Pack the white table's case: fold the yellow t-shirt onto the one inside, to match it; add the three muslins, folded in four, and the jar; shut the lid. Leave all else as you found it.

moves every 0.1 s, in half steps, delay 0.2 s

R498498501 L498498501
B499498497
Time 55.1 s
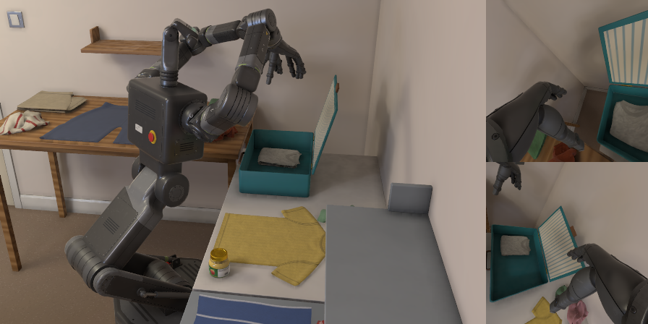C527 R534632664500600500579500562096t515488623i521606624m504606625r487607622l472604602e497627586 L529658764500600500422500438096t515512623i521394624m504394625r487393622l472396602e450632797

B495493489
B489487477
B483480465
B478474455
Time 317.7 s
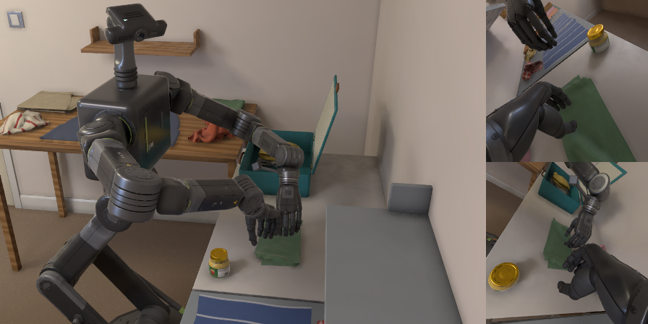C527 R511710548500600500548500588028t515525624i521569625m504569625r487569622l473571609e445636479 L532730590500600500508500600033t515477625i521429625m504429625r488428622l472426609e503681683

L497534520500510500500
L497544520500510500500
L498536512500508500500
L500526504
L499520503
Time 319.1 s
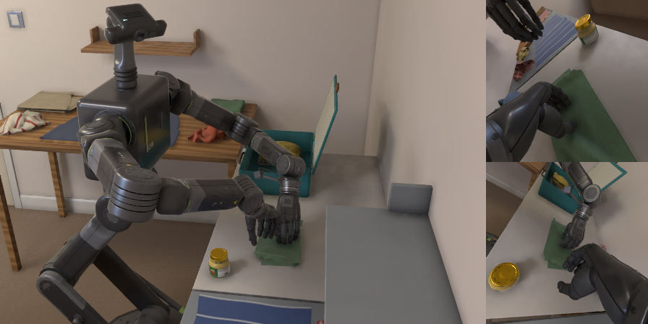C527 R511710548500600500548500588028t515525624i521569625m504569625r487569622l473571609e445636479 L532739593500600500515500599029t515475624i521431625m504431625r488431622l472429609e500685683

Lt500495500i500504500m500505500r500506500l500505500
Lt500495500i500504500m500505500r500506500l500505500
Lt500495500i500504500m500505500r500506500l500505500
Lt500495500i500504500m500505500r500506500l500505500
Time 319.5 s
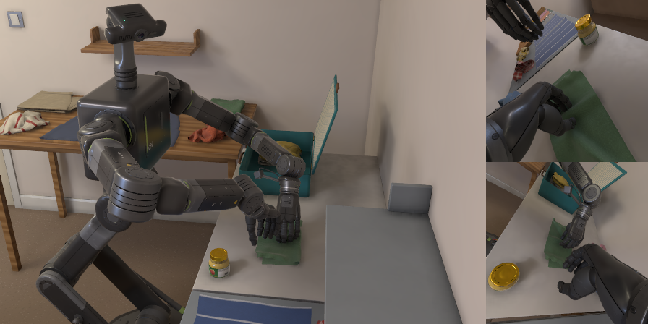C527 R511710548500600500548500588028t515525624i521569625m504569625r487569622l473571609e445636479 L532739593500600500515500599019t515471625i521436625m504437625r488439622l472436609e500685683

Lt500494500i500504500m500505500r500506500l500505500
Lt500494500i500504500m500505500r500506499l500506500
Lt500493499i500505500m500505500r500506499l501506500
Lt500495499i500505500m500506500r500506500l501506500
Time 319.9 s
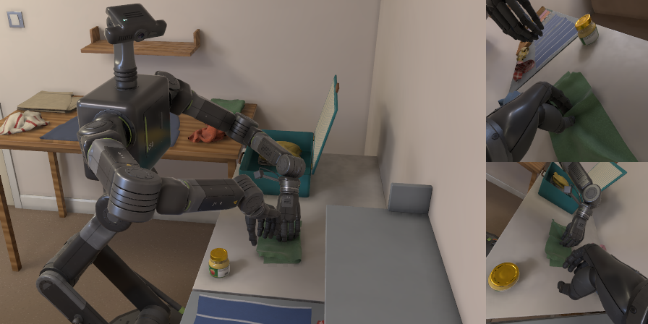C527 R511710548500600500548500588028t515525624i521569625m504569625r487569622l473571609e445636479 L532739593500600500515500599010t515467625i521440625m504442626r488446622l472442609e500685683

Lt501498499i500505500m500505500l500506500
Li500505500m500505500
Li500506500m500505500
Li500506499
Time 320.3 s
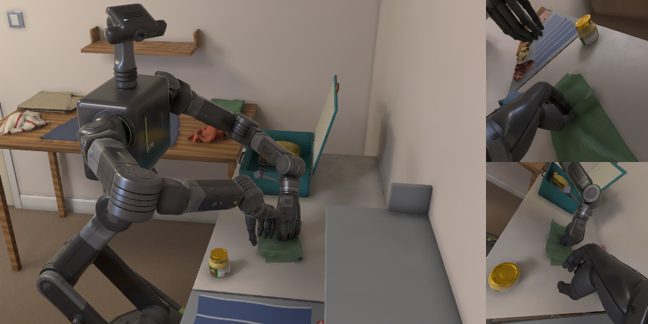C527 R511710548500600500548500588028t515525624i521569625m504569625r487569622l473571609e445636479 L532739592500600500515500599001t515463625i521446626m504449626r488453622l472450610e500685683

Lt501491498m500502499
Lt502474491i499512495m500506497
Lt505461481i498519490m501510494
Lt506458477i497522488m501512493
hold
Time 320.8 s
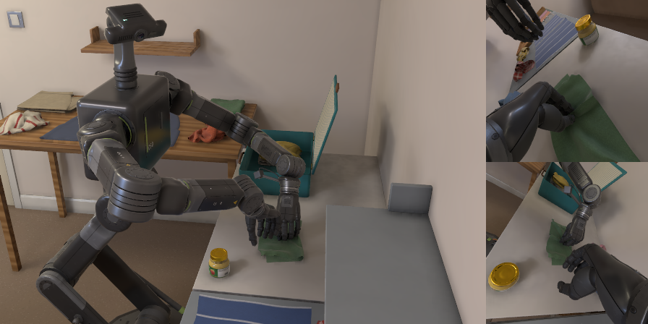C527 R511710548500600500548500588028t515525624i521569625m504569625r487569622l473571609e445636479 L532739592500600500515500599000t515464625i522449626m504451626r488453622l472451609e500685683

hold
hold
hold
hold
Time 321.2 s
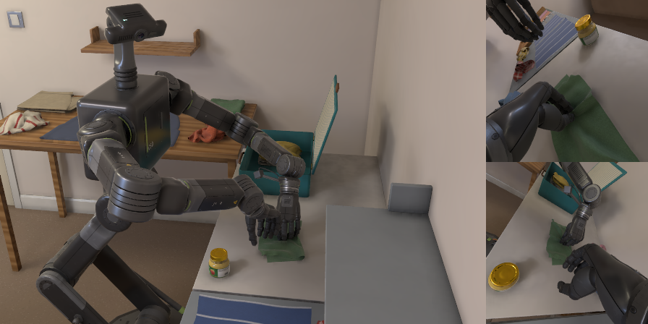C527 R511710548500600500548500588028t515525624i521569625m504569625r487569622l473571609e445636479 L532739593500600500515500599000t515462624i521448626m505450626r488453622l472451609e500685683

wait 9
L499486503
L499468503
L500452500
L498450501i498524488
L498450501
L499452503
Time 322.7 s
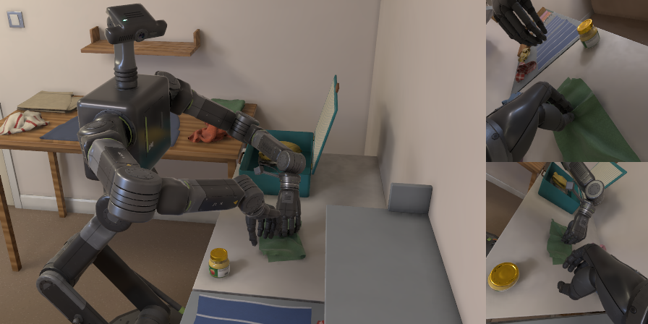C527 R511710548500600500548500588028t515525624i521569625m504569625r487569622l473571609e445636479 L532735593500600500515500599000t515462624i521448626m505450626r488453622l472451609e501683684

L499468503t505461478
hold
hold
hold
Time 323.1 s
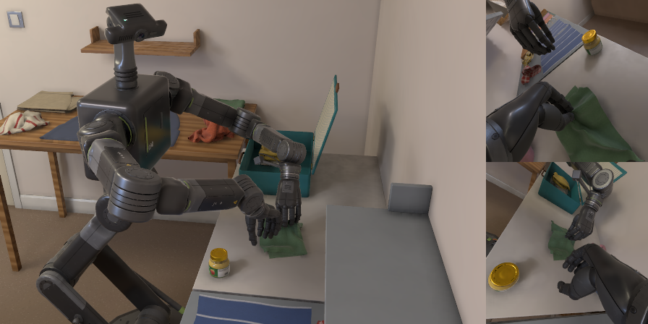C527 R511710548500600500548500588028t515525624i521569625m504569625r487569622l473571609e445636479 L532726593500600500515500599000t516461624i521448626m504450626r488453622l472451609e503680685

hold
L498476501
L498454501
L498436501e515470505
L498438501
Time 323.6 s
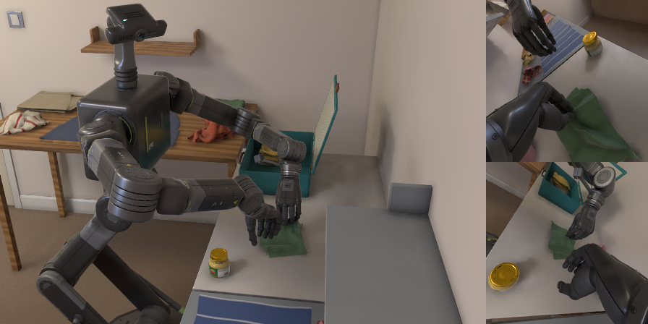C527 R511710548500600500548500588028t515525624i521569625m504569625r487569622l473571609e445636479 L532724593500600500515500599000t516461624i521448626m504450626r488453622l472451609e503679685

L499438503
L499442503
L499460503
hold
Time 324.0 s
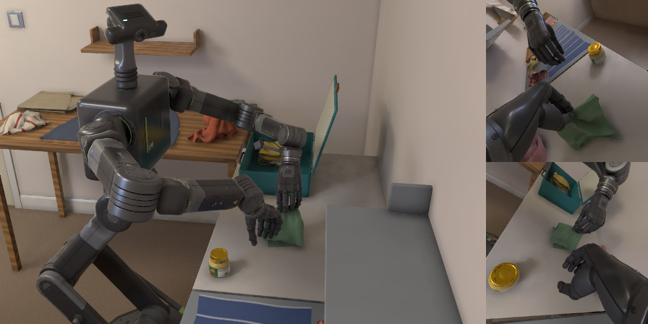C527 R511710548500600500548500588028t515525624i521569625m504569625r487569622l473571609e445636479 L531712593500600500515500599000t516461624i521448626m504450626r488453622l472451609e506674685

hold
hold
hold
hold
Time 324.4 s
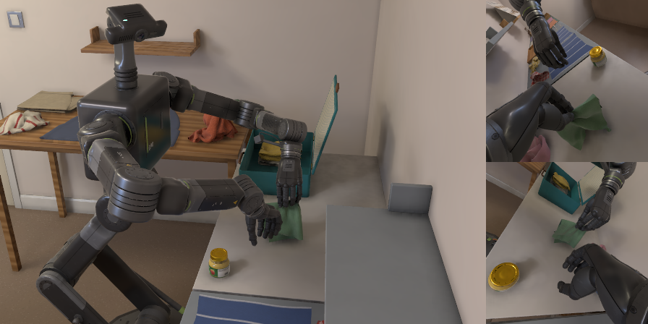C527 R511710548500600500548500588028t515525624i521569625m504569625r487569622l473571609e445636479 L532709593500600500515500599000t516461624i521448626m504450626r488453622l472451609e507672685

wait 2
R500496500500506500500 L499462509
R503494497500514500500 L499428518
R507492495500518500500 L500410528
R509492494499518498500 L497420536
R513492495499520498500 L501428545
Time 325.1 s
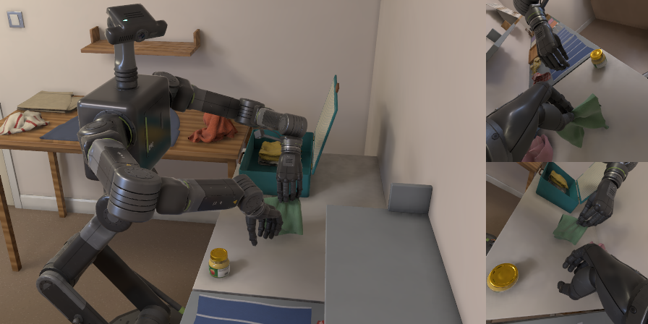C527 R512710547500600500552500586028t515525624i521569625m504569625r487569622l473571609e445636479 L532702594500600500515500599000t516461624i521448626m504450626r488453622l472451609e507670686

R517492493500524500500 L503434555
R523490493500528500500e509480507 L504442569e488468550
R531490492500532500500 L505444582e481468559
R536488492500534500500 L506450595
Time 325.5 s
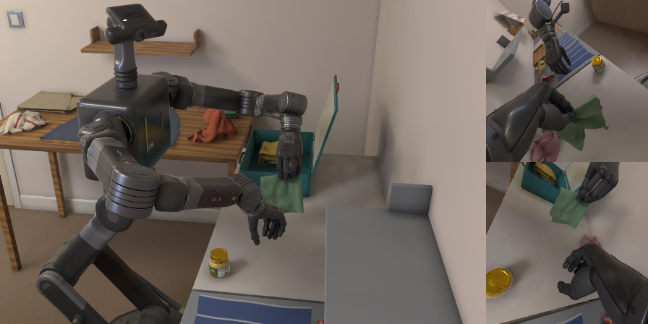C527 R514709546500600500563500578028t515525624i521569625m504569625r487569622l473571609e445634479 L532688602500600500515500599000t516461624i521448626m504450626r488453622l472451609e507663692

R540490492500534500500 L508456600
R540490492499532498500 L508470600
R540492492499532498500 L507480597
R538492493501532497500 L507490597
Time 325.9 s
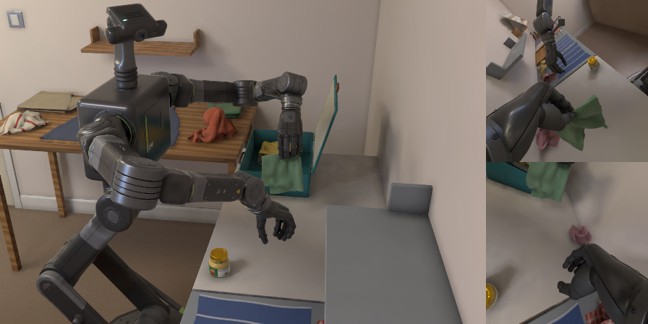C527 R521707544500600501579500562028t515525624i521569625m504569625r487569622l473571609e448630481 L534679620500600500515500599000t516461624i521448626m504450626r488453622l472451609e503658704

R539494495500530496500 L507494597
R538494498502528495500 L507498597
R540494499501528493500 L508500594
R539494499502530495500 L507498592e459484542
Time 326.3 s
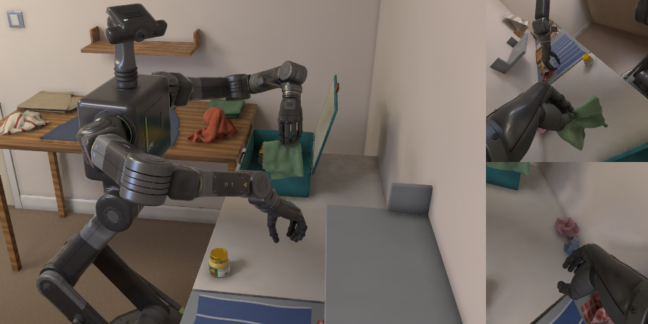C527 R529706543501600501590498544028t515525624i521569625m504569625r487569622l473571609e452630483 L535676638500600500515500599000t516461624i521448626m504450626r488453622l472451609e495656715

R539494501501530493500 L507498588e463484537
R538496502502528495500 L507496581e467484531
R535498501501528493500 L506500573
R533498502501526493500 L506502562
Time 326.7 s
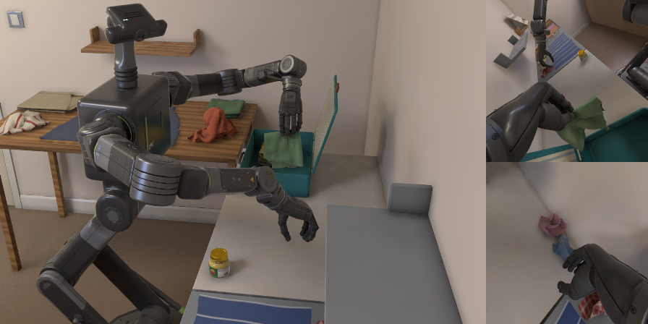C527 R538705543505600501597494525028t515525624i521569625m504569625r487569622l473571609e456632486 L537676657500600500515500599000t516461624i521448626m504450626r488453622l472451609e487653724

R529498501500524494500e525508518 L506508552
R527498504500520496500e525502520 L505516543
R527498504500518494500 L504526537
R526498505500518494500 L503534533
